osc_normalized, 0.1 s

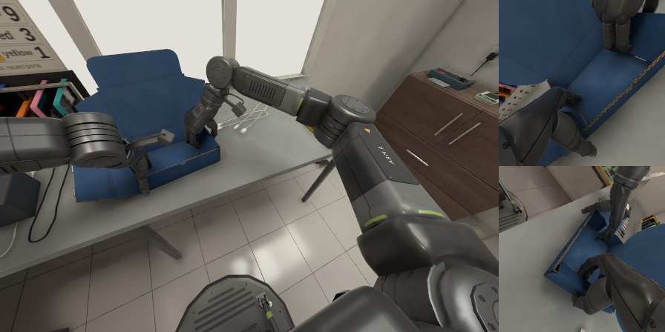R 603 -98 45, 17 -15 -97, -16 97 -18, 37, tips 15 23 124, 24 76 126, 6 75 125, -10 41 63, -21 40 57. L 525 92 26, -17 4 -98, -99 -1 17, 96, tips 10 5 124, 21 -103 125, 3 -108 125, -11 -101 122, -28 -103 103. Base. Head -24 40. Camera 185 -34 446, 53 -31 -79, -40 -91 10

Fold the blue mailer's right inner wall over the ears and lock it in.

[-0.003, -0.006, 0.003, 0.057, 0.005, -0.002, 0.55, 0.000, 0.000, 0.000, 0.000, 0.000, 0.000, 0.000, 0.000, 0.000, 0.000, 0.000, 0.000, 0.000, 0.000, 0.000, 0.000, 0.000, 0.000, 0.000, 0.000, 0.000, -0.95, 0.000, 0.000, 0.000, 0.000, 0.000, 0.000, 0.000, 0.000, 0.000, 0.000, 0.000, 0.000, 0.000, 0.000, 0.000, 0.000, 0.000, 0.000, 0.000, 0.000]
